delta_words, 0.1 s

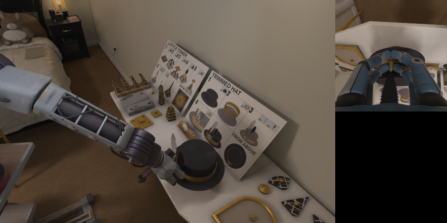R 24 648 415, 42 88 22, -53 5 85, 0, tips 18 -7 146, 18 6 146, -18 11 147, -18 -13 147. Base. Camera 764, 0 65 76, 100 1 0

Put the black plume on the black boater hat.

R right 0t500502499i500498499m500495498r500505498 B500500500
